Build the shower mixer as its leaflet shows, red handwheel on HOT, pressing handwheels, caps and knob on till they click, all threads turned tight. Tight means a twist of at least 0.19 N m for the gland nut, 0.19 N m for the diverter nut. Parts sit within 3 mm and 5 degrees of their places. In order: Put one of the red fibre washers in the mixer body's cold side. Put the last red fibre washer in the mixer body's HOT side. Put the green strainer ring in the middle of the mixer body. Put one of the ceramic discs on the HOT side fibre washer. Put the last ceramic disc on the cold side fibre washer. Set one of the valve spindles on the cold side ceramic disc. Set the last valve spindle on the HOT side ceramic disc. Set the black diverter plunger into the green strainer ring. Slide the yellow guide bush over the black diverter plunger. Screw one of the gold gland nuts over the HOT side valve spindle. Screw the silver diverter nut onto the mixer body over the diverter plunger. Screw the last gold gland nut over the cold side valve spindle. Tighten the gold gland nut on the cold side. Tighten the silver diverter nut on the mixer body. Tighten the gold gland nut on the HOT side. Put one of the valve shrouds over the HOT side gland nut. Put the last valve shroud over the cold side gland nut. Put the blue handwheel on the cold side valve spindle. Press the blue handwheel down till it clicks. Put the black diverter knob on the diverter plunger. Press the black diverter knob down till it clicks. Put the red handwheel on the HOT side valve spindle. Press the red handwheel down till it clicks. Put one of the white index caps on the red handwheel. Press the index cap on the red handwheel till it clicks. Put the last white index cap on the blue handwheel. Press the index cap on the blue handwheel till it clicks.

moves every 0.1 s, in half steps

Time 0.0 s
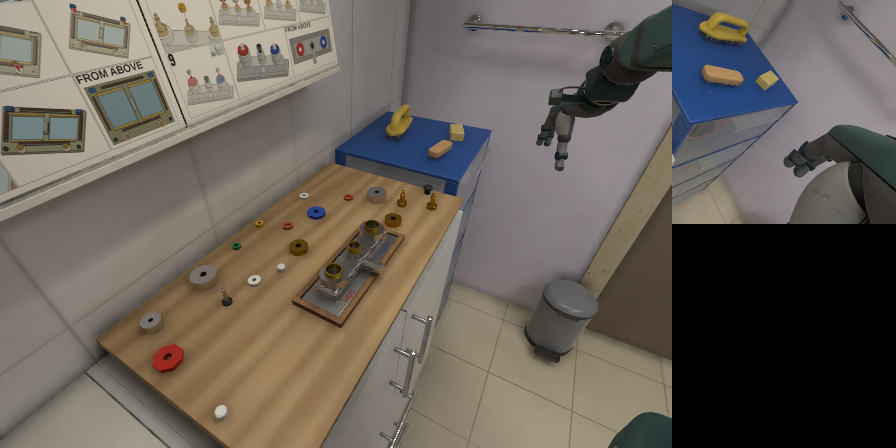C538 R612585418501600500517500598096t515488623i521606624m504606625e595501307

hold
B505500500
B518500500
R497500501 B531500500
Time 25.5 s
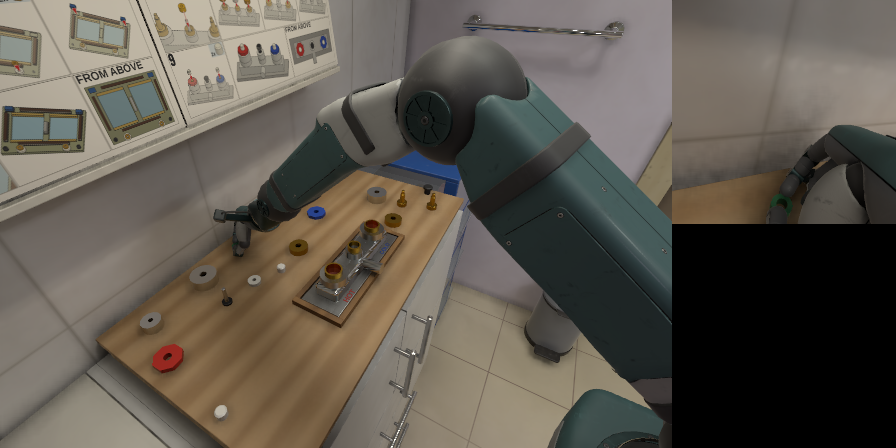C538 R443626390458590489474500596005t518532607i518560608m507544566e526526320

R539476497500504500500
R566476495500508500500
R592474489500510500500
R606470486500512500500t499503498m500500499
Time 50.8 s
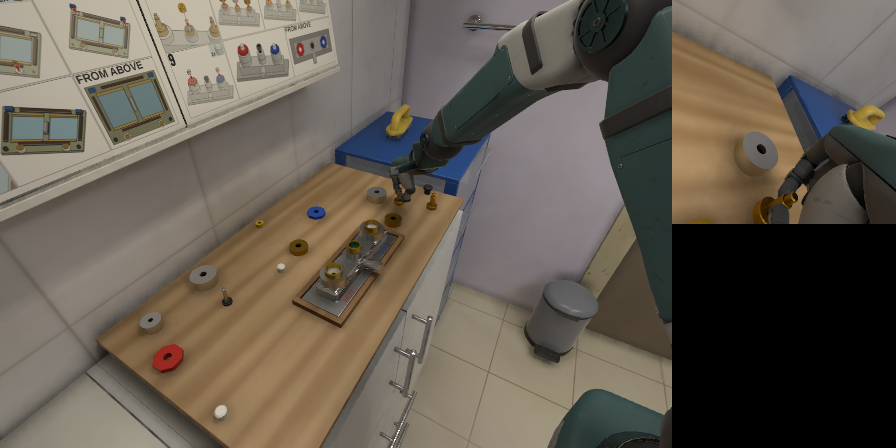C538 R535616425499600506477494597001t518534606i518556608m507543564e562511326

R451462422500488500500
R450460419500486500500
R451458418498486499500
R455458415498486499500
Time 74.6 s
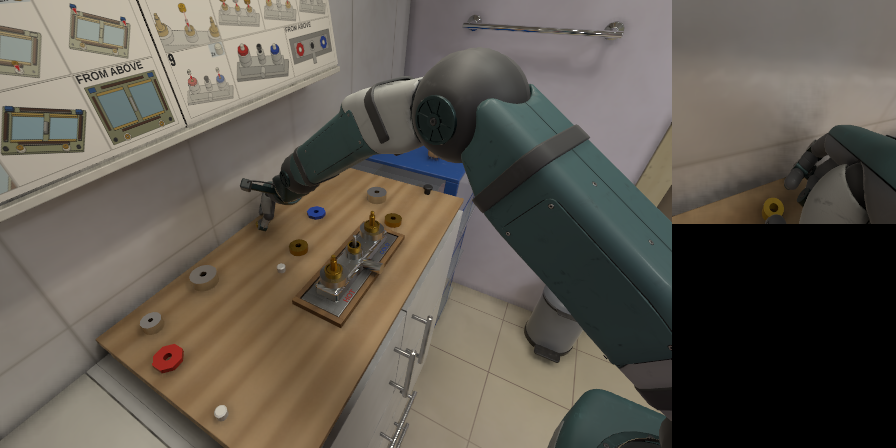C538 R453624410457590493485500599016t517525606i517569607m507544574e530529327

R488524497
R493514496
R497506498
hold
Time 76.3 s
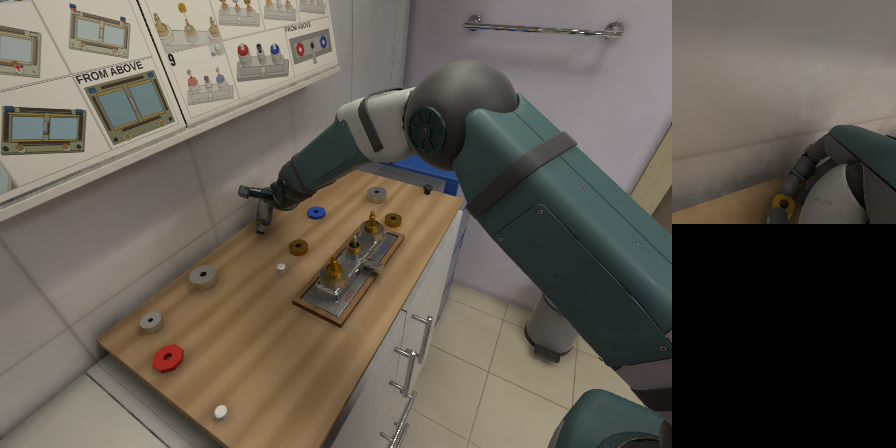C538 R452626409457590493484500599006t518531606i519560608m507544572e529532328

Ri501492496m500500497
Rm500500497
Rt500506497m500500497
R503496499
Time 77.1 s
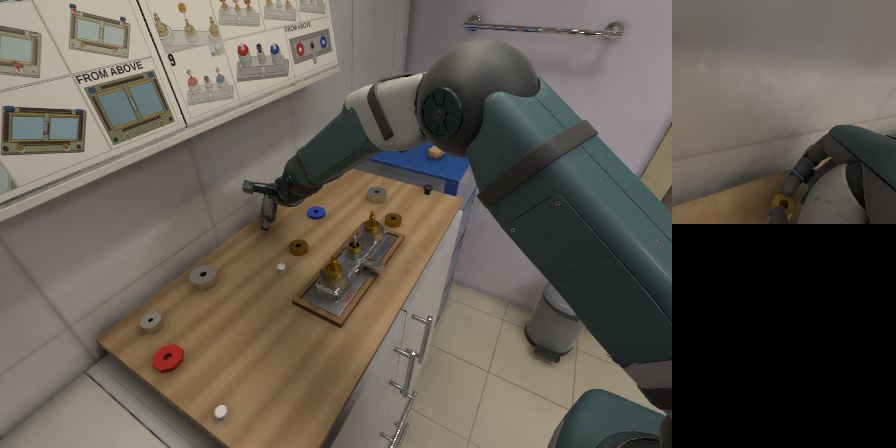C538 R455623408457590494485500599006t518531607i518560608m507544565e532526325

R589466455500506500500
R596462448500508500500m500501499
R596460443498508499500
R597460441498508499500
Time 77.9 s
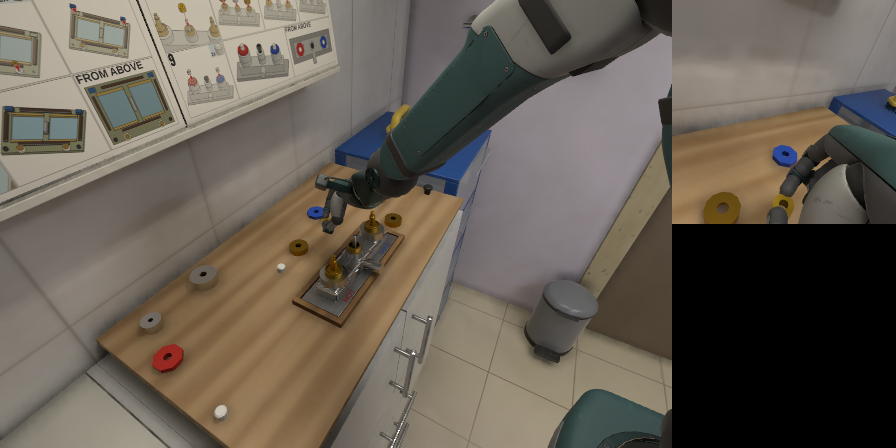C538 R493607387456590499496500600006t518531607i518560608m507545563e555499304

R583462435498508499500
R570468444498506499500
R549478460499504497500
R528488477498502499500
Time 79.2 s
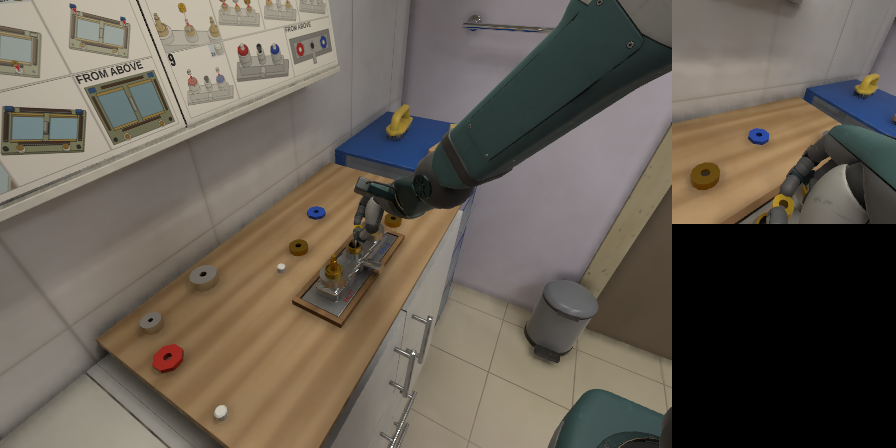C538 R507603374453588502504500600006t518531607i518560608m507545563e563493293

R492520502
R497512498
Rt499506497
hold
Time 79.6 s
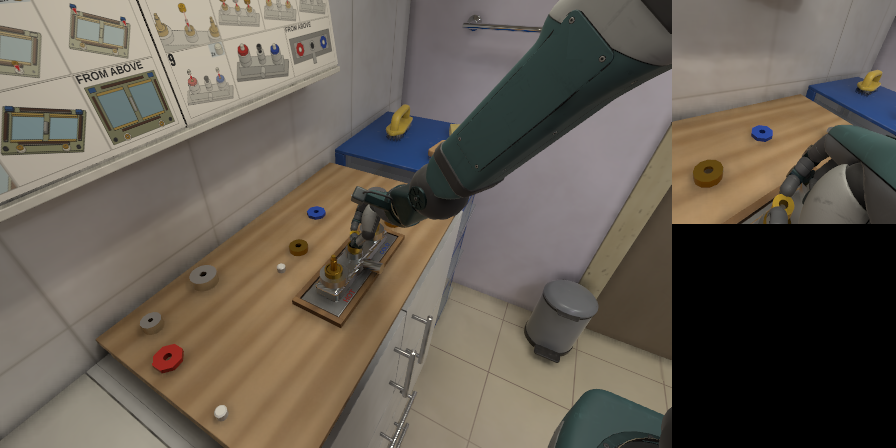C538 R506606374452588502505500600006t518531607i518560608m507545563e561494295

R500500500
hold
R500506500
R498518499
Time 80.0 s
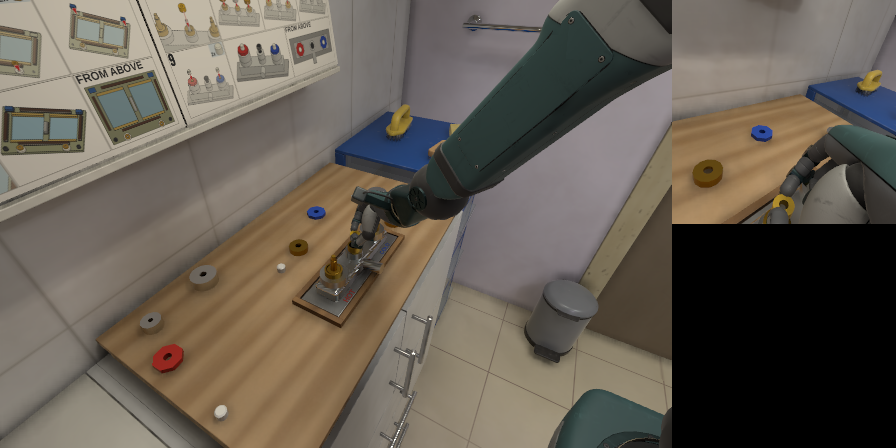C538 R506606374452588502505500600006t517531607i518560608m507545563e561494295

R498526499
R499526497
R499518497t500503498i501496498
Rt501500500i500499500
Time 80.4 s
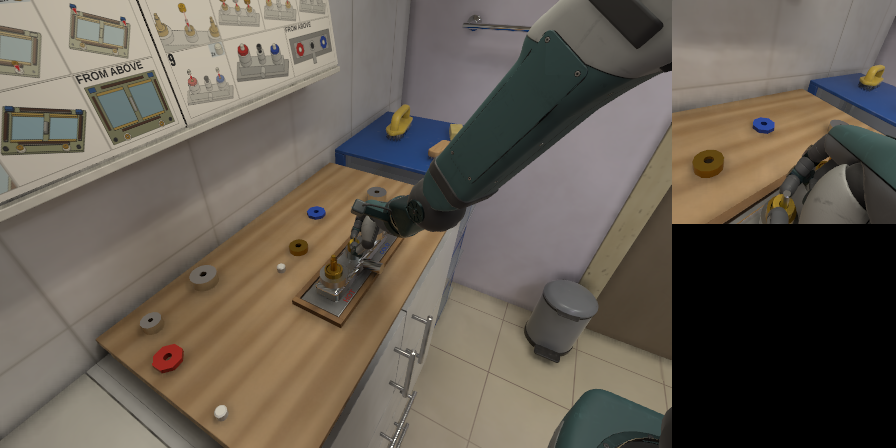C538 R506611374452588502505500600006t517532607i518560608m507545563e559495299

R500502500t500498500i500502500
Rt499495501i499504500
Rt499494501i499505499
Rt499496501i499504500
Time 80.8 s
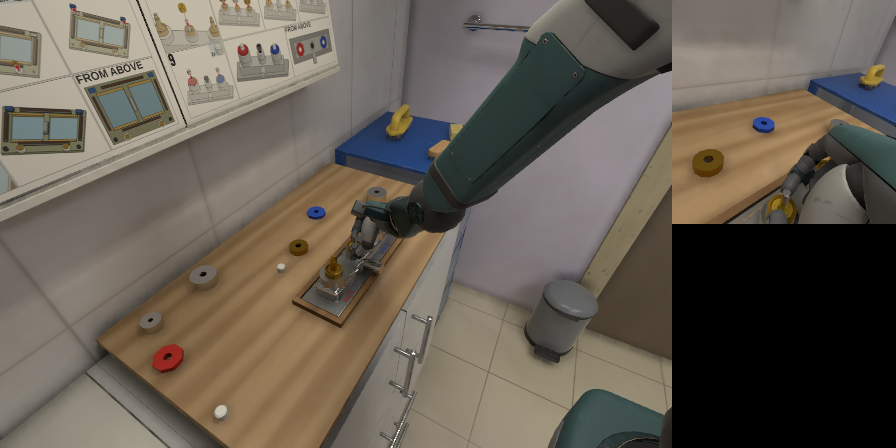C538 R506611374452588502505500600011t517528607i518564608m507545563e559496299

Rt499497500i500502500
Ri500502500m500500501
Rt500501499i500501500m500499505
Rm500498507
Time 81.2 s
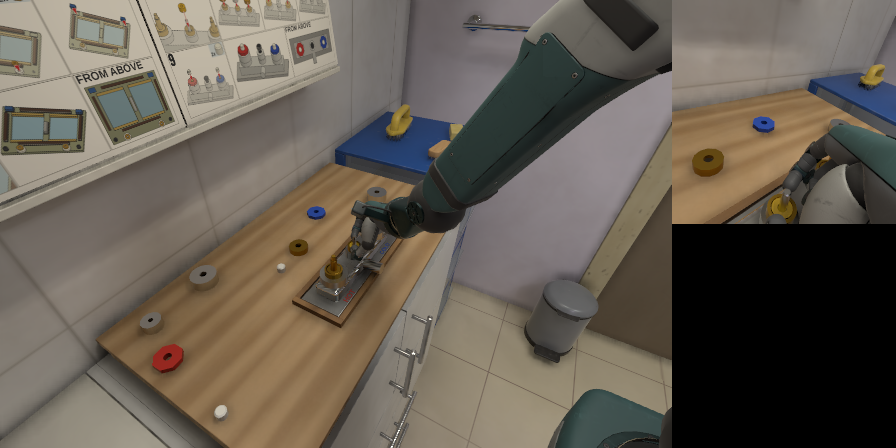C538 R506611374452588502505500600014t517526607i517566608m507544566e559496299

Rm500499507
Rt501501500m500500506
hold
R498492499
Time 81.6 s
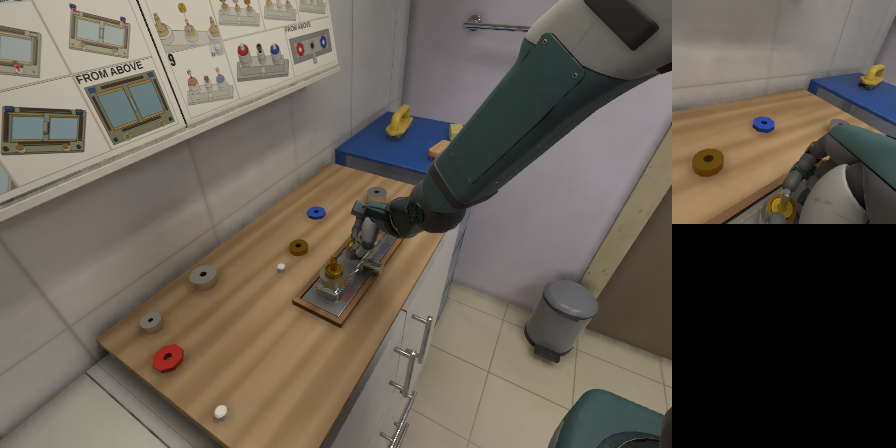C538 R506611374452588502505500600013t517527607i517566608m507543573e559496299

R498478499
R500458500m500500501
R500440500
R498436499
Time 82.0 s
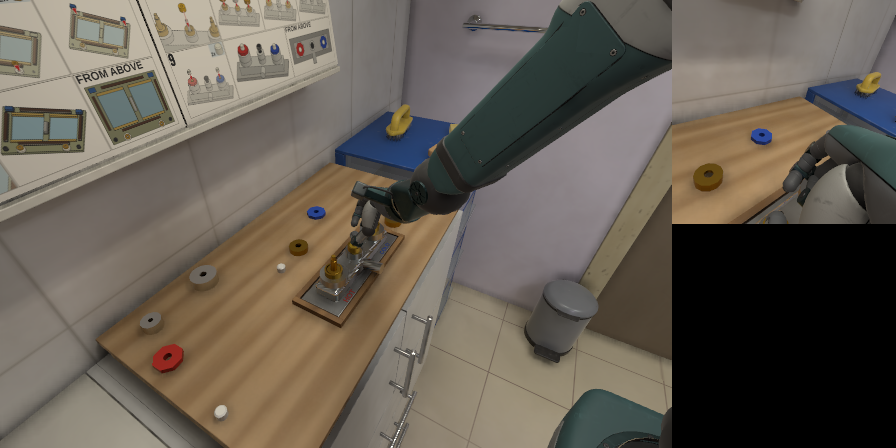C538 R506602374452588502505500600012t518528607i517566608m507543574e562493294

R498448499
R498468499
hold
hold
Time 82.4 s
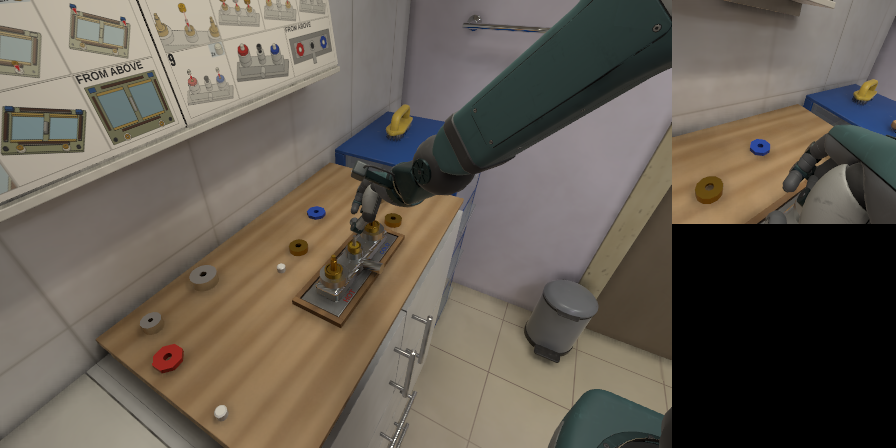C538 R506596374452588502505500600012t518528607i517566608m507543574e565491288

R500500500
hold
Rt500499501i500501502m499500501
Rt500493509i499509511m499501512
Rt501479517i500524517m498515535
Rt501470516i503533513m499537547
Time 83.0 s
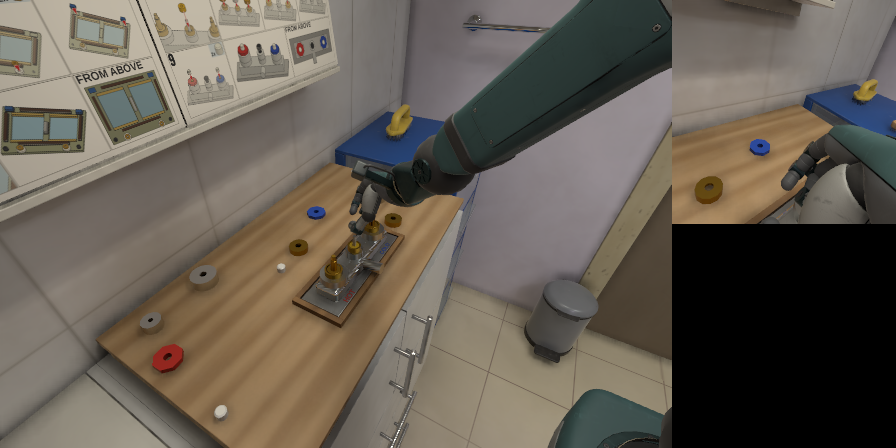C538 R506596374452588502505500600025t518521616i516577620m506544588e565491288

Rt498468508i506528505m501558538
Ri506513500m502544519
Rt497489498i504506499m502529502
Rm501513499
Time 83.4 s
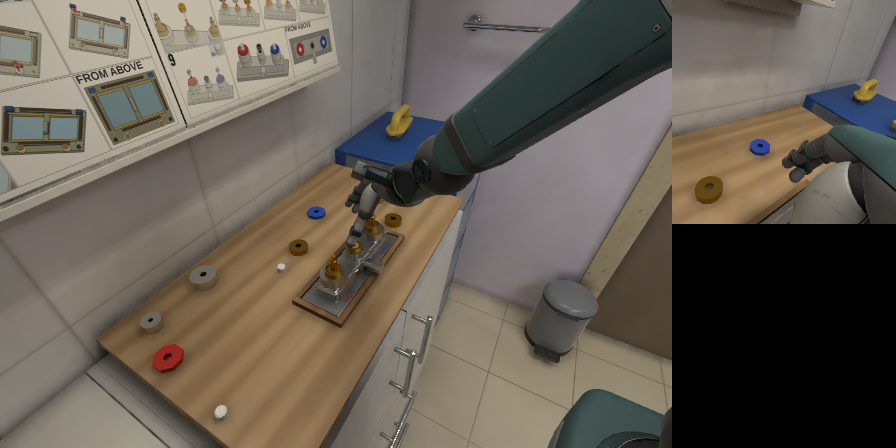C538 R506596374452588502505500600096t516490624i523604625m506599626e565491288

hold
Rt500502501i501499501m500499500
R495502501499498497500t500516501i500488501m500489500
R488508505501492494500t500513501i500488501
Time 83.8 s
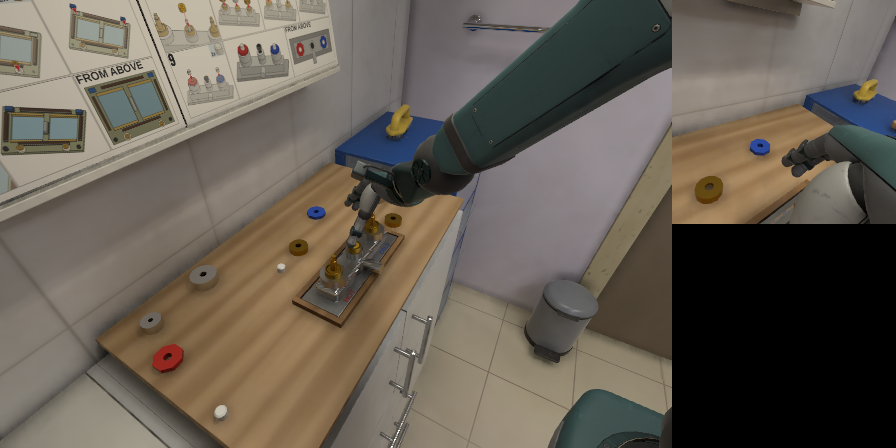C538 R506596374452588502504500600096t515491624i524602625m507602626e565492289

R477514512502486489500t500512500i500487500m500489499
R467520517500480484500t500506500i500489500m500488500
R460524521501474479500i500488500m500488500
R456526520503472479500t500502498i500495500m500495500
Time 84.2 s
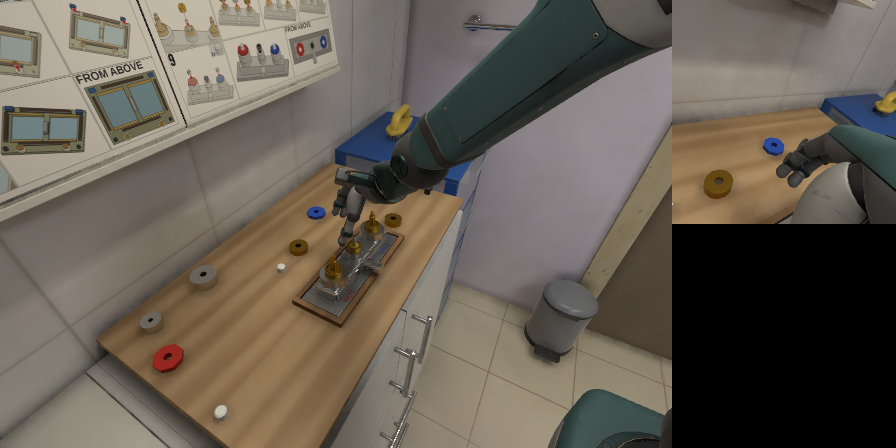C538 R500600377463593497491500600067t515504625i523586625m507587625e560494295

R454526519506470478500t500508499i500496500m500495500
R454528519506470478500t500503500m500498500
R457526518507470481500t500506500i500495500m500495500
R456526516508470482500t500502500i500499500m500499500
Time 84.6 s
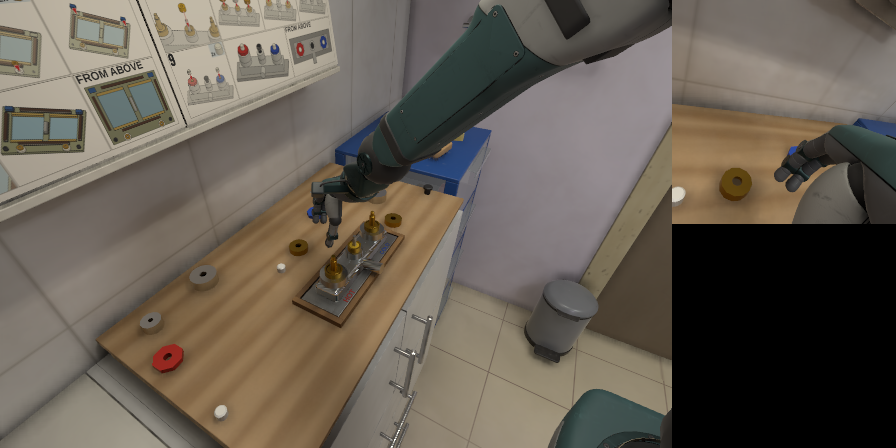C538 R492606382478597494469499595058t515509624i523581625m507582625e553499303

R457524514508468482500t500508500i500497500m500497500
R457526514510468483500t500501500i500501500m499500500
R458524512512470484500t500501500m500501500
R461524512511472486500m500501500
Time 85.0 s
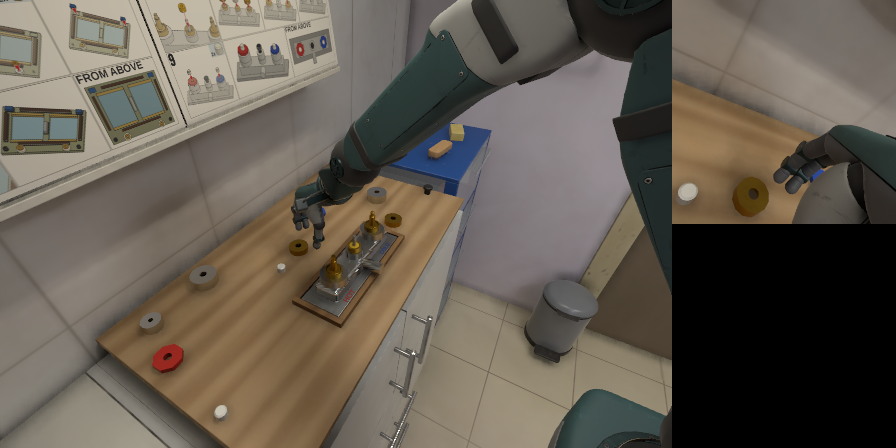C538 R484612385492600498449498586053t515513624i523580625m506581625e547504309

R467518508509476489500t500499500
R476512505507484492500
R486506504505490496500
hold
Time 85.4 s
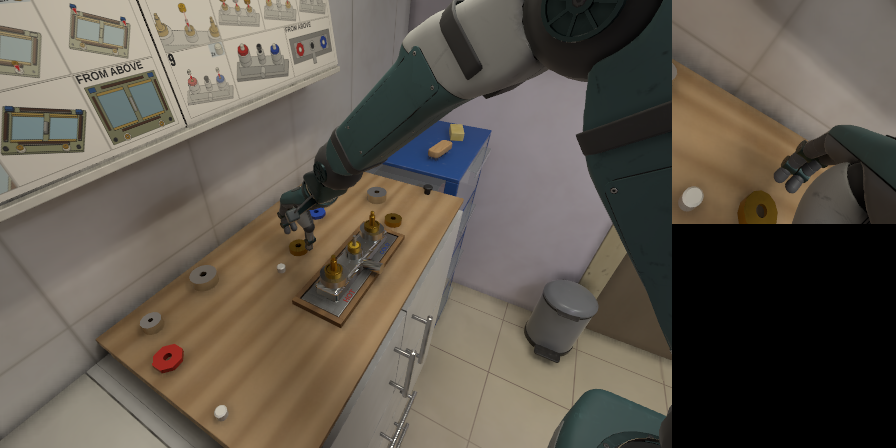C538 R479614386498600502438498578054t515512624i523581625m506581625e543507311

R498500499500500500500
hold
R498500499
R496510502
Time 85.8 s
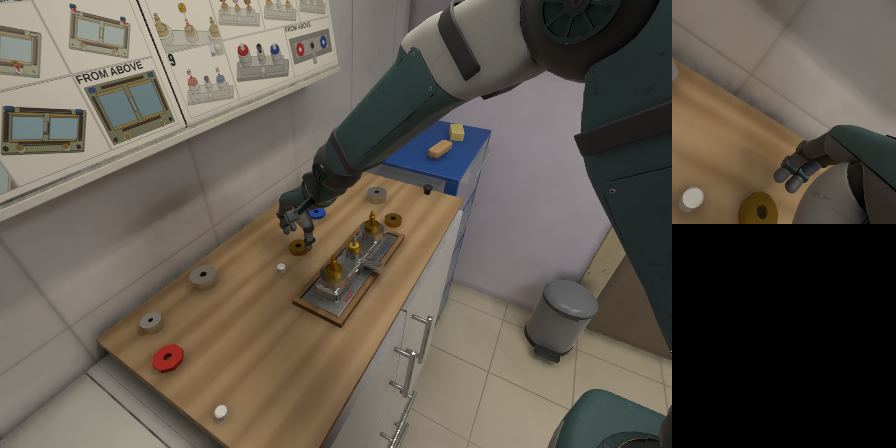C538 R479615386499600502438498578054t515512624i523581625m506581625e543507312

R493526508
R495536509
R497536505
R499524502
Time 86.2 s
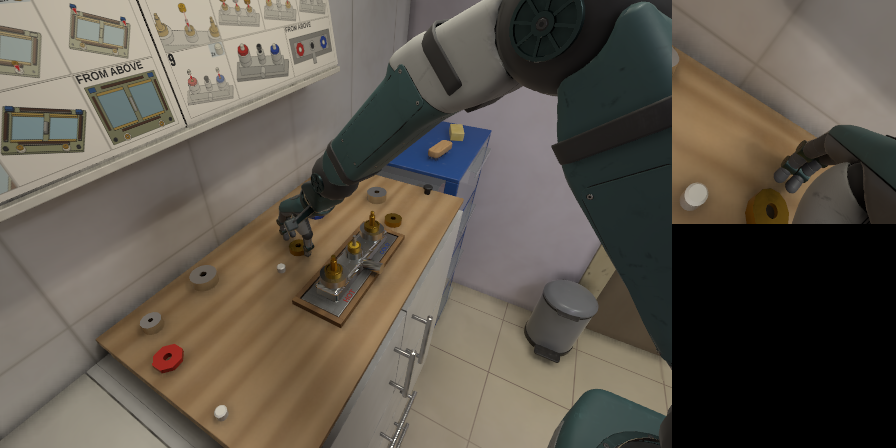C538 R478621388499600502438498578054t515512624i523581625m506581625e540510315

hold
hold
Rt500501500i500499500m500499500
Rt500505500i500495500m500495500
hold
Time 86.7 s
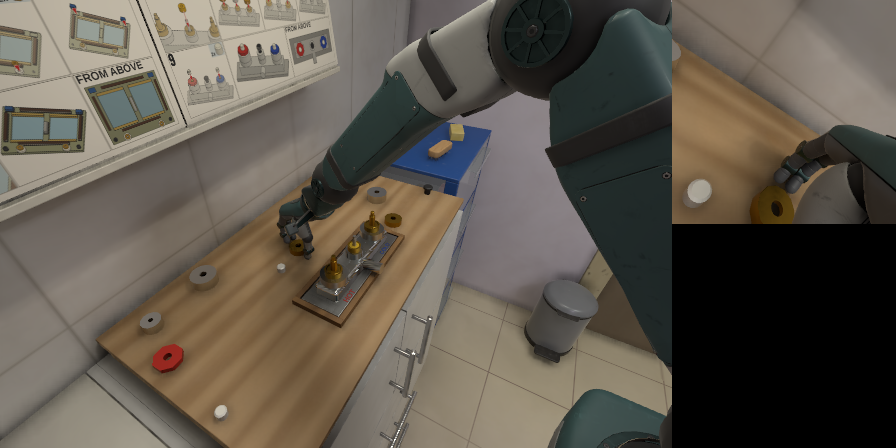C538 R478622388499600502438498578053t515512624i523580625m506581625e540511315

Rt500505500i500495500m500495500
Rt500504500i500495500m500495500
Rt500504500i500495500m500495500
Rt500504500i500495500m500495500
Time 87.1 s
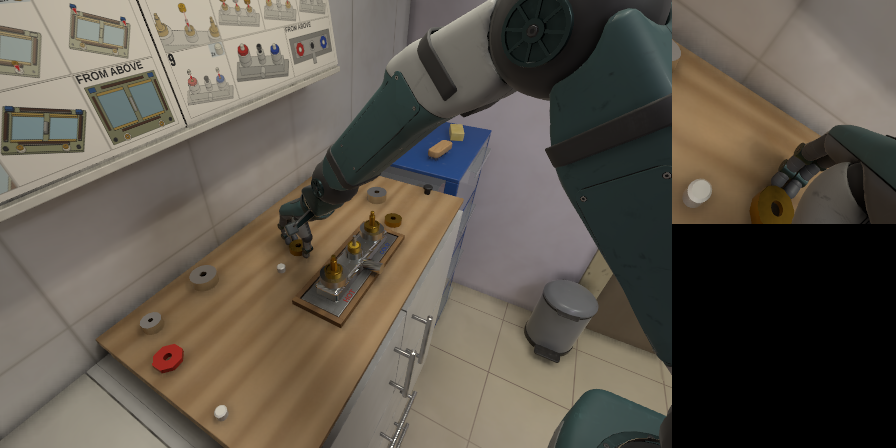C538 R478622388499600502438498578041t515518624i523574625m506574625e540511315

Rt500504500i500495500m500495500
Rt500499500i500495500m500495500
Rt500504499i500498499m500499499
Rt501511498i500497499m500497498
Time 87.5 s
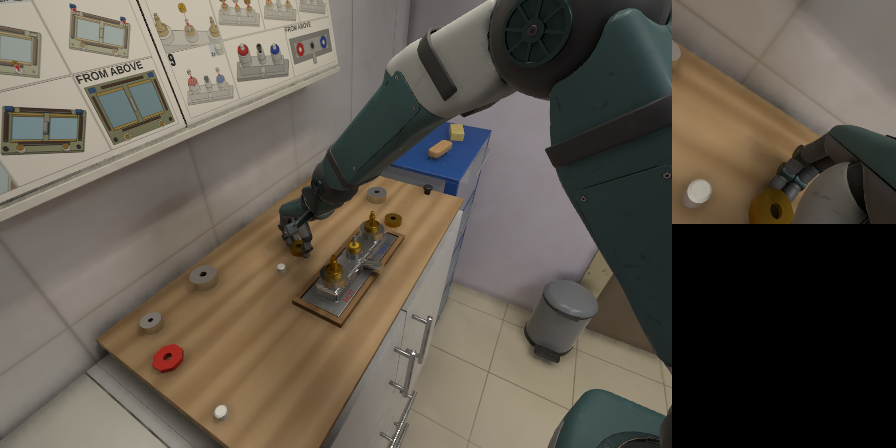C538 R478622388498600502438498578036t515518625i524569626m506570626e540511315

Rt501518497i499495499m500495498
Ri499494499m500494498
Rt501516497i499492498m500492498
Ri499491498m500491498
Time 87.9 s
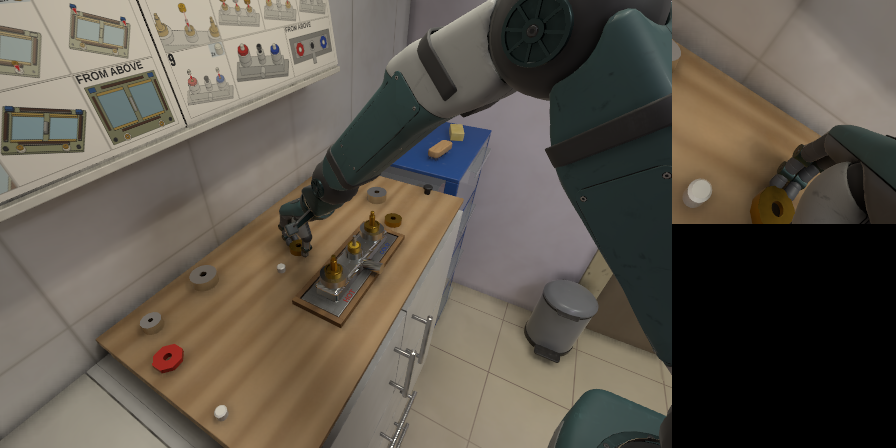C538 R478622388499600502438498578034t515522624i524570625m506571625e540511315

hold
hold
R501490498
R503478495
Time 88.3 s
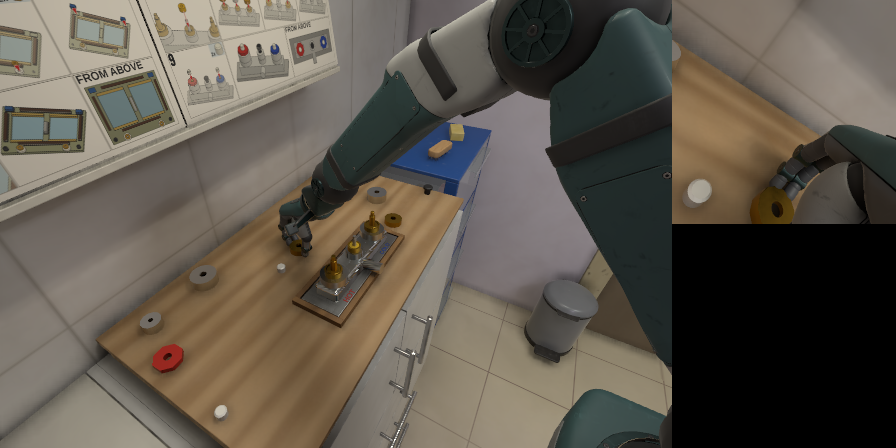C538 R478622388499600502438498578033t515522624i524569625m507570625e540511315

R513466482
R524460468
R535448453
R543438444
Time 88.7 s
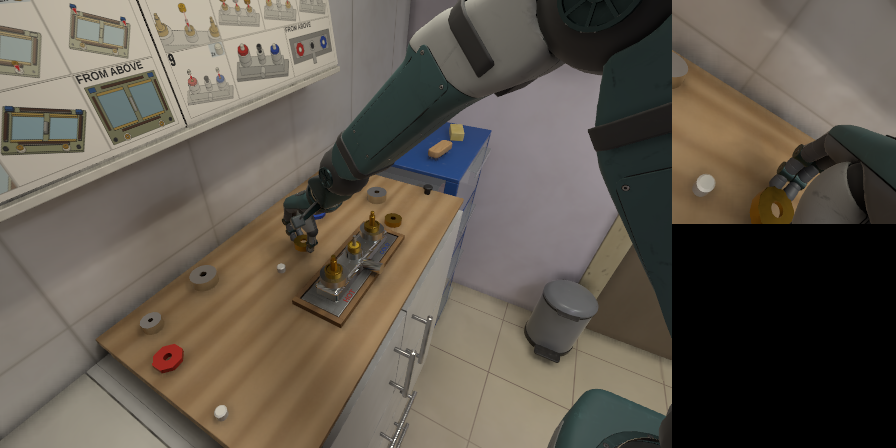C538 R481615384498600502438497578033t515521624i524569625m507570625e546504308

R547432437
R548432438
R549432436
R548432438
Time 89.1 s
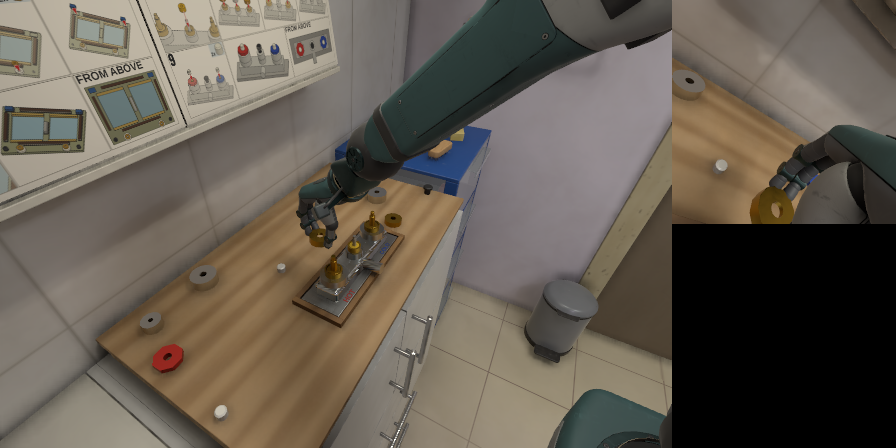C538 R492600370498600502438497578033t515521624i524569625m507570625e557494293

R545438440
R538448448
R527476462
R515500479
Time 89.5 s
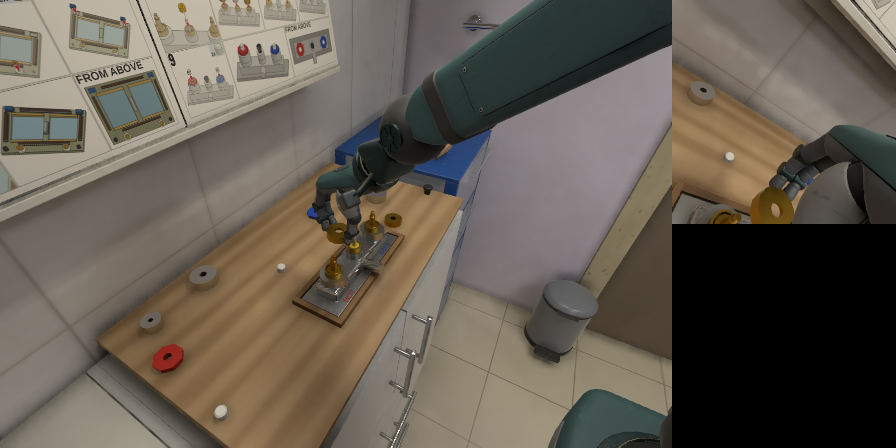C538 R500590359498600502438497578033t515521624i524569625m507570625e568490280

R507510492
R502504497
hold
hold
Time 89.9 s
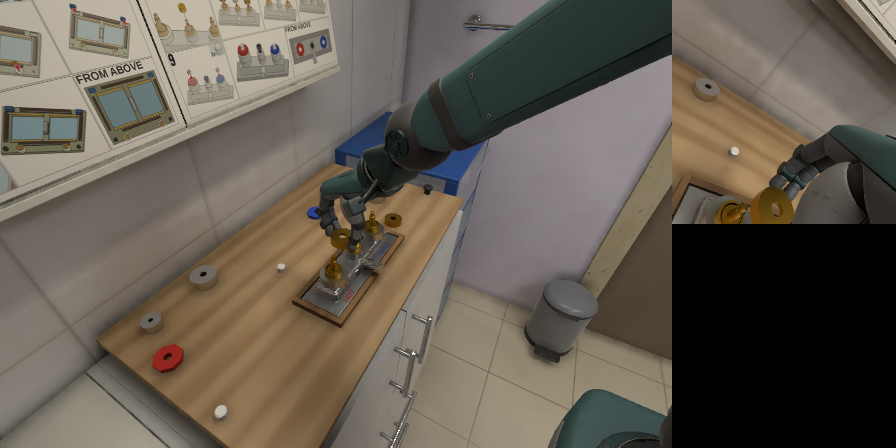C538 R501591358498600502438498578033t515521624i524569625m507570625e568490280

R491508499500498500500
R482520499500496500500
R479536497500496500500
R480544498500496500500
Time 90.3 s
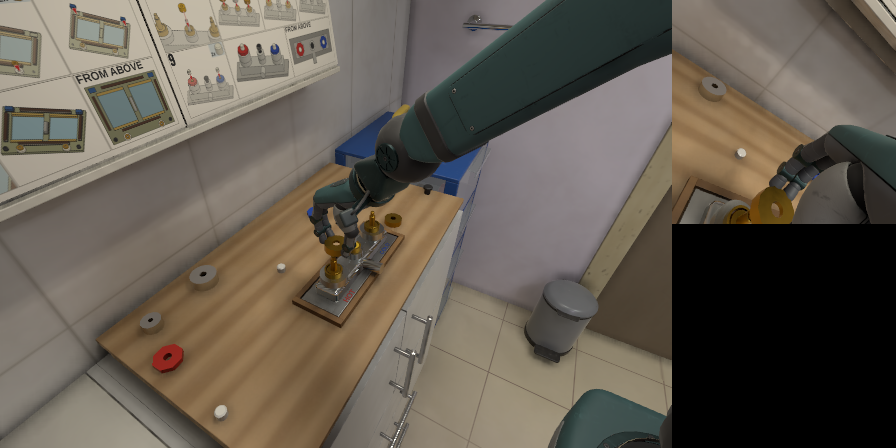C538 R499595358498600502436498577033t515521624i524569625m507570625e566490283

R488544497
R494538499
R498528499
R500520500
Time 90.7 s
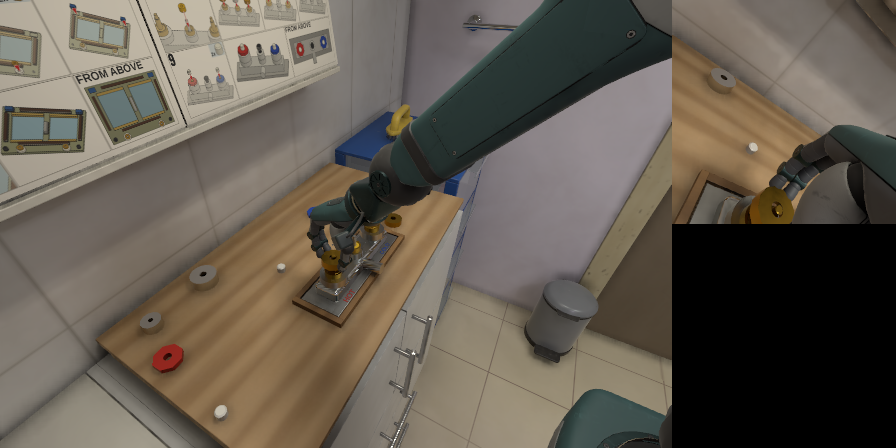C538 R497603358498600502436498576033t515521624i524569625m507570625e561492287

R501510498
hold
hold
hold
R498508499
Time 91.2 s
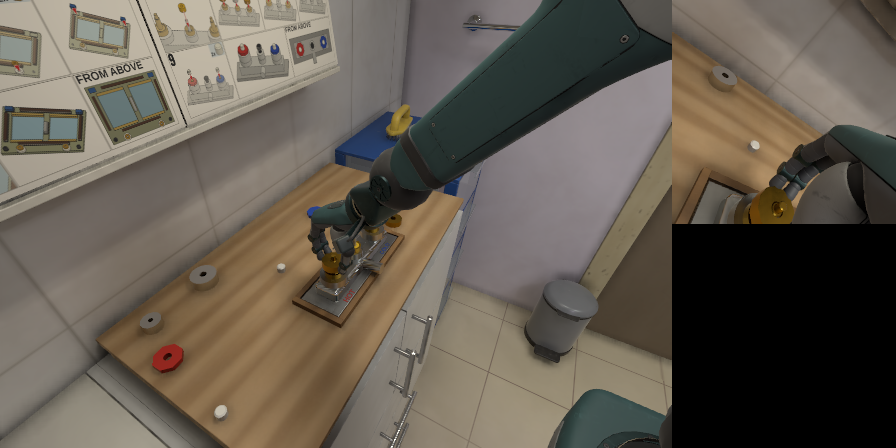C538 R497604358498600502436497576033t515521624i524569625m507570625e561492288

R498514499
R498518499
R500514500
R500508500
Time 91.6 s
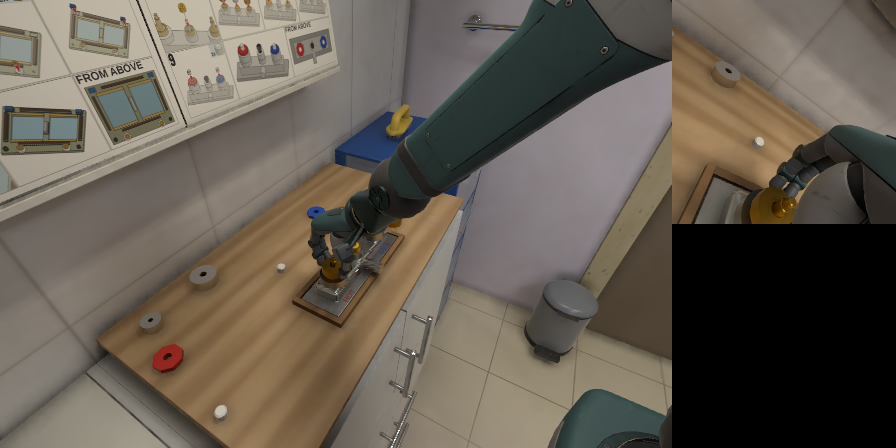C538 R497607358498600502436497576033t515521624i524569625m507570625e559493290

hold
hold
R492502509t501508499i500496500m500496499
R484504519t500499500i500499500m500499500
R473504514500498500500t500499500i500503500m500503500
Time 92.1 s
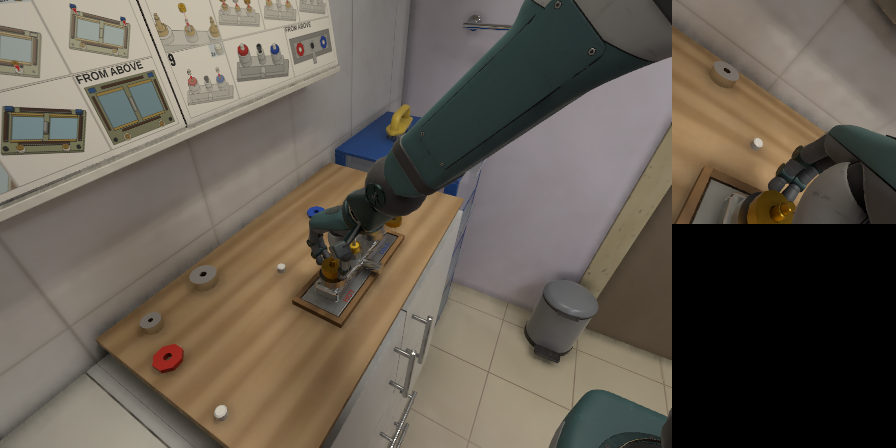C538 R496608359499600502436498576036t516516625i524566625m507567625e558493291

R464502506502494501500t500501499i500507500m500507500
R459502506502494501500t500499499i500513500m500513500
R460500516i500512500m500511500
R467500529
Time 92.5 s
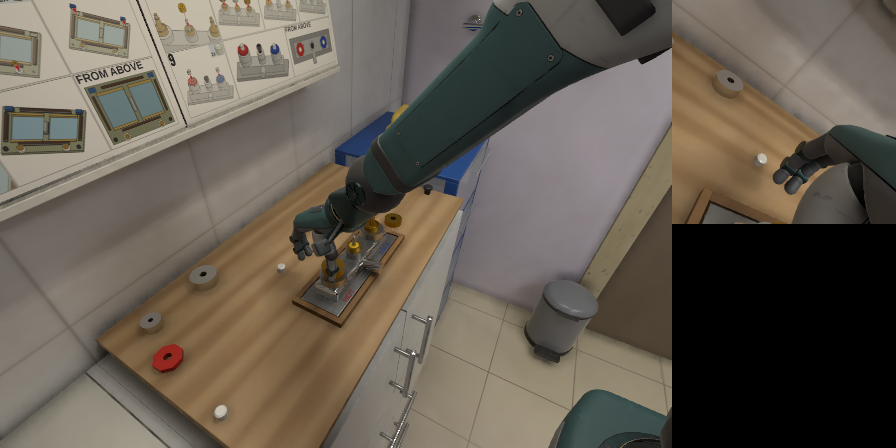C538 R489608361498600501433498574063t520503624i524580625m507581625e555495294

R476500537t497509500
R491500539502504501500t492511500
R505500535500506500500t490511500
R519500527501506498500t487510500
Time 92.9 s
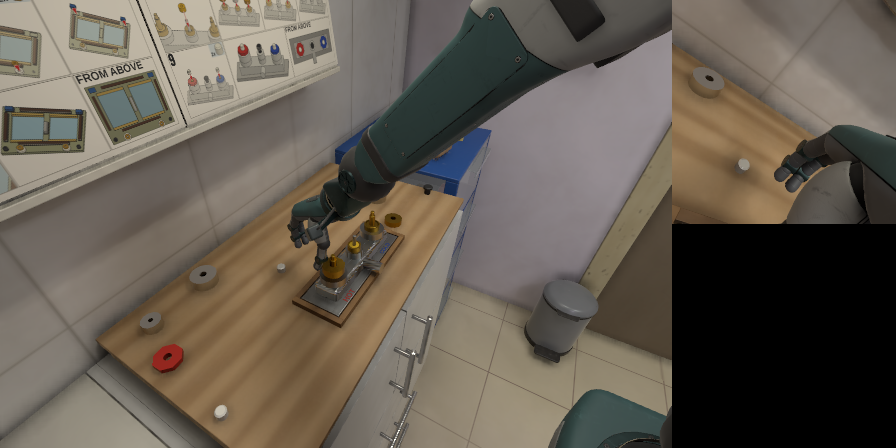C538 R488608369498600501437498577050t526517624i524582625m507582625e552497298

R527502514501504498500t483503500
R534502494501504498500t484497500
R533502480t487493500
R528502468t492489500
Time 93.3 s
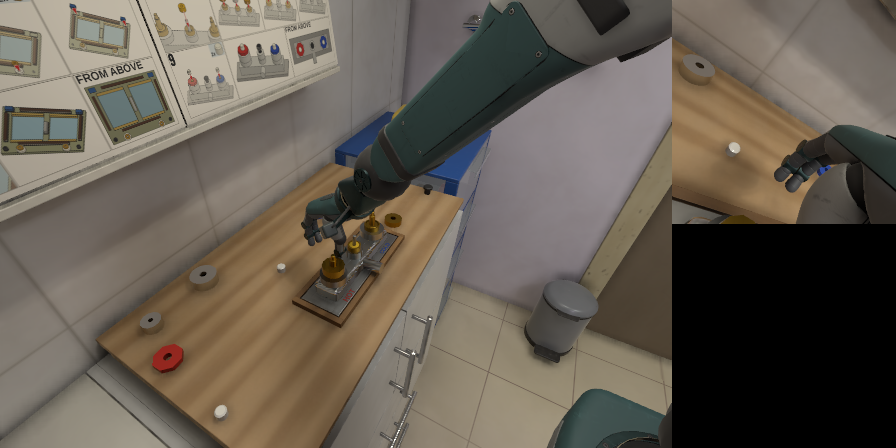C538 R494608368499600502439498579046t506521623i524582625m507582625e555496297

R521502461500498500500t499487501
R505502461500496500500t503488501
R491500464500494500500t507490501
R478500475500492500500t509495501
